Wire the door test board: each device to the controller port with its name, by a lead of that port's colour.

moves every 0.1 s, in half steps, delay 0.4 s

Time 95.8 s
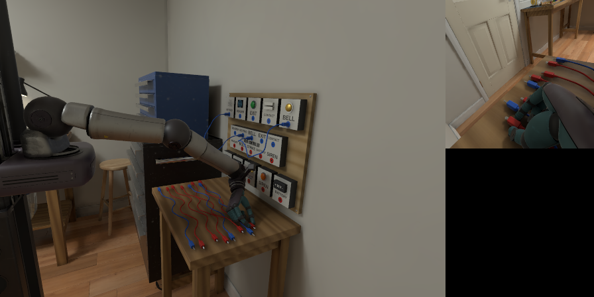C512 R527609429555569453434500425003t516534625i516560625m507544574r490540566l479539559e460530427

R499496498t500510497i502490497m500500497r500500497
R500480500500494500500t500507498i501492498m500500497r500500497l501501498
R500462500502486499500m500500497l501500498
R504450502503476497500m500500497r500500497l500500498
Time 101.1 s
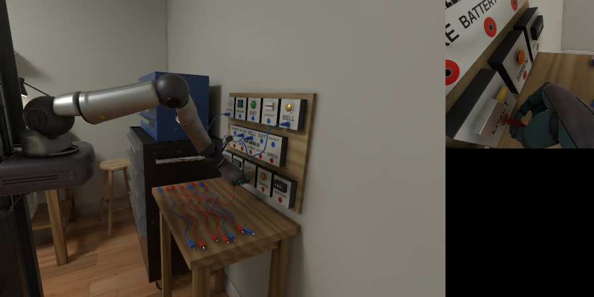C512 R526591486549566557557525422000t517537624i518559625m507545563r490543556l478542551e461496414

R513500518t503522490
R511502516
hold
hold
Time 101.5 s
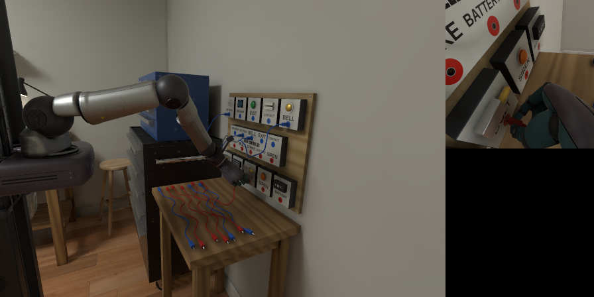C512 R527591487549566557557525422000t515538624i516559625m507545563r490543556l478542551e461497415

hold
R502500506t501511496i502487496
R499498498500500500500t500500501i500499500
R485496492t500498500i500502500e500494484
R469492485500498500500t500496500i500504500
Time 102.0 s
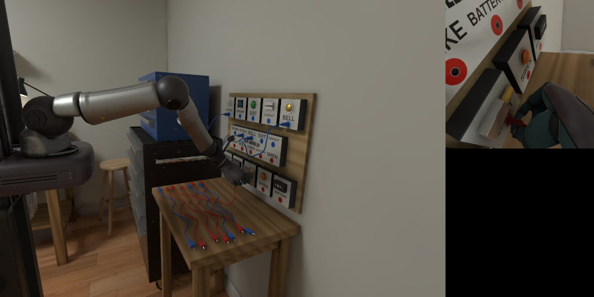C512 R527591488549566556557525422000t515538623i516559625m507545563r490543556l478542551e461497416

R443486480499490498500
R421478478499480498500t500497500
R410478487497468497500i500500499
R408482494496460495500t500497500m500500502r500499502l500499502
R413490506495454494500t500497501i499500500m500499506r500498506l500499503
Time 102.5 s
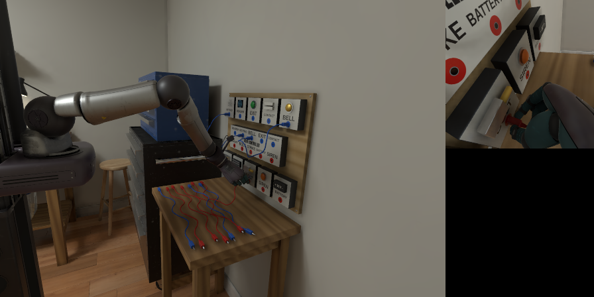C512 R525591487549567557557525422004t515535623i516563626m507545563r490543556l478542551e461495413

R421494512495452494500t500497501r500499505l501497504
R430500520495450494500t500498501i499500501r500499503l501499505e498492476
R439504524495450494500m499498504r500498504l500500503e500500476
R445508531496450493500m499499504l500500503
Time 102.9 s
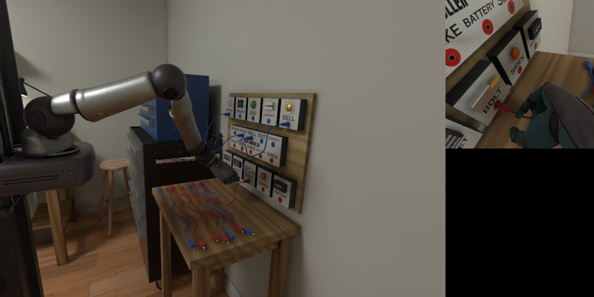C512 R511587485540567563570522432007t515532623i516564625m507545564r490542557l478541552e459488407

R451510534496450493500
R456512538498450491500m500500502r500500502l500500502
R459512538498450491500m500501502
R461514541498450491500r500501501
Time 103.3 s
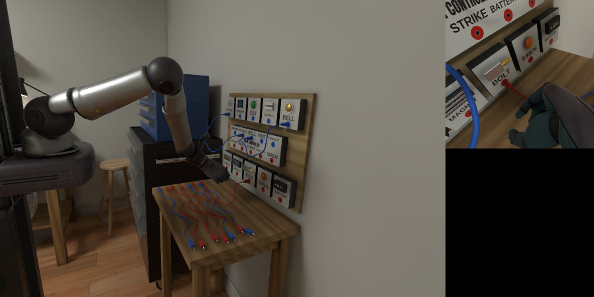C512 R499588489524568570587517454009t514530624i515565626m507543570r490540563l478540557e458486404

R463514542498450491500r500501501l501500501
R464514544499450490500
R467514544501450492500m500500501
R467516544501450492500
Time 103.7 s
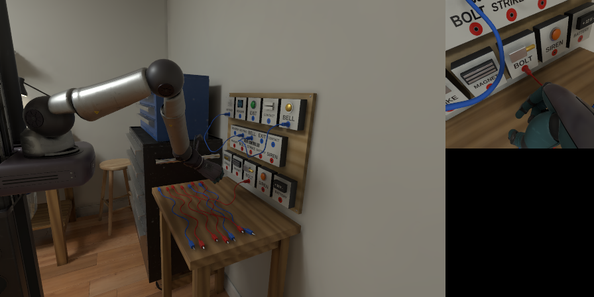C512 R492590495507568573597512479009t514529625i515565626m506543573r490539565l478539559e459489402

R467518547501450492500
R465520548502452490500
R466522550503452492500
R468528549502458493500
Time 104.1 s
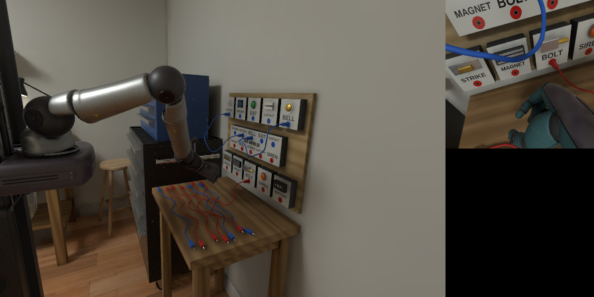C512 R485592503490569572599507507009t514529625i515565626m506543574r490540566l479539560e461494401

R471534546503464495500
R473538539502474496500
R479536531
R486526520502492499500
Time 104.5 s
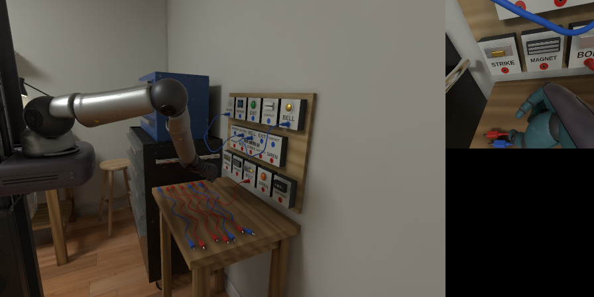C512 R480596511474569567594503534009t514529625i515564626m506543574r490540566l479539560e463504399

R492514509
hold
hold
hold
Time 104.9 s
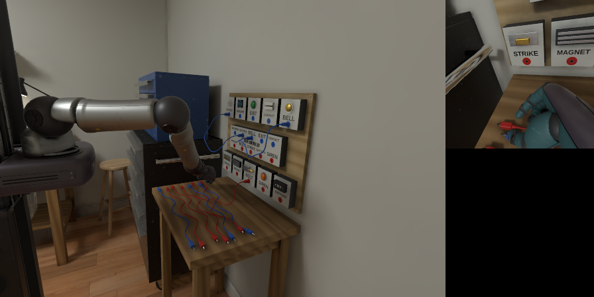C512 R476602517467570564589500546009t514529625i515564626m506543574r490540566l479539560e463514401

hold
hold
R501506520499492498500
R503516537499486498500
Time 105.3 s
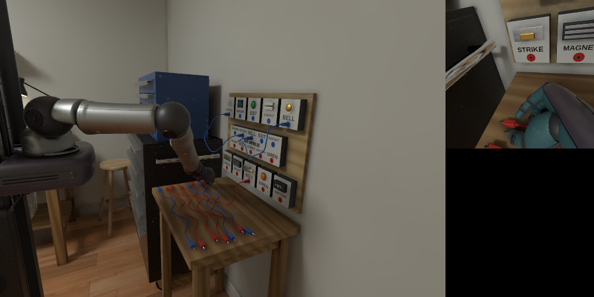C512 R475603518466569564588500547009t514529625i515564626m506543574r490540566l479539560e464515401

R503526537
R500530521500492500500
R497526508
R498520501t500499500
R499516498
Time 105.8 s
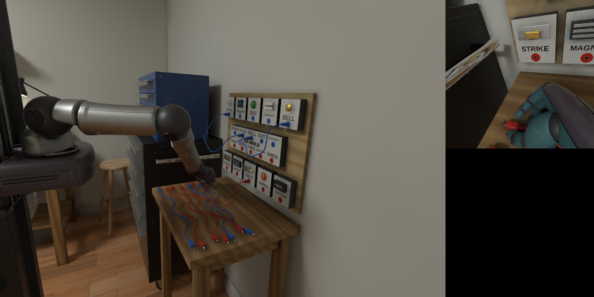C512 R475605521463570562586500551009t514529625i515564626m506543574r490540566l479539560e464517403

Rt495498500
Rt492498500
Rt491498500
Rt489498500
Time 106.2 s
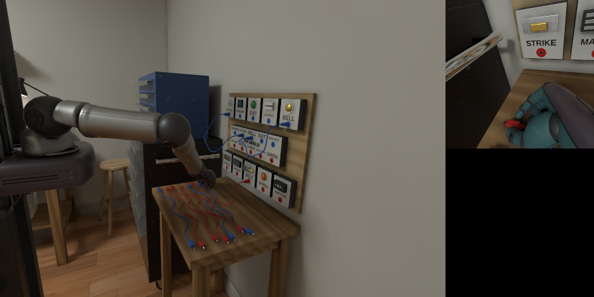C512 R475608523462569561585500553009t521530624i515564626m506543574r490540566l479539560e463523404

Rt488498500
R499496498t487498500
R499476498t486498499
R497468500497500497500t486498499
R497474503491498492500t489499499
R495482507485498489500
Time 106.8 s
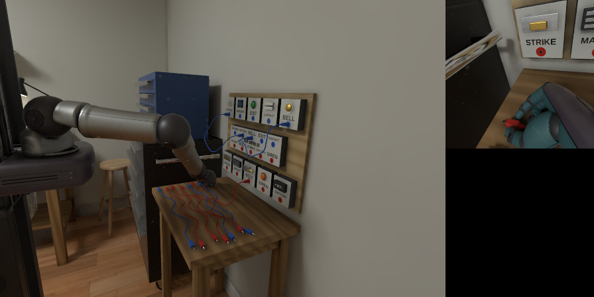C512 R475608524461569561585500553009t520529624i515564626m506543574r490540566l479539560e463523405

R494490508480496486500t504500501
R495500507482498489500t508501501
R498516504t508501501
R498526501495500497500t505501500
